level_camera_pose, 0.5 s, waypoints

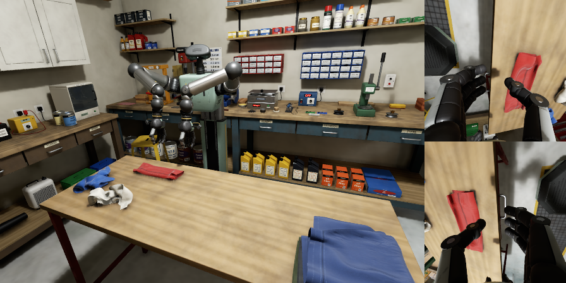R -379 502 1301, -10 97 -23, 39 25 88, 34, tips 0 -27 145, 23 25 147, 0 25 146, -23 25 147. L -182 498 1200, -9 98 -19, -41 -20 -89, 34, tips 0 26 145, 23 -25 147, 0 -25 147, -23 -25 147. Base. Camera 1463, -2 37 93, 100 5 0
R405626575490597477539525588034t500500500i500500500m500500500r500500500 L455625550491598481459480411034t500500500i500500500m500500500r500500500 B500500500

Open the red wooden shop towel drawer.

R421653584474578443532563571040t500498500i500502500m500503500r500502500 L455624550491598482459480411034
